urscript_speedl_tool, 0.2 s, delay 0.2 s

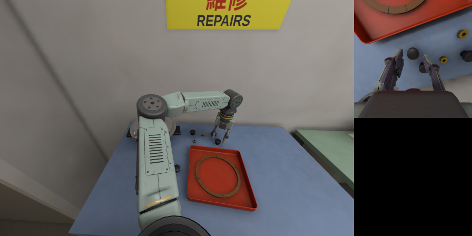R 244 502 472, 0 100 0, -89 0 45, 48. Base. Camera 561, 0 61 79, 100 0 0

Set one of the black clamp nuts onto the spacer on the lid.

speedl(in_tool([0.001, -0.001, 0.036, 0.00, 0.00, 0.00]), a=5)
rq_move(153)
set_base([0.000, 0.000, 0.00])
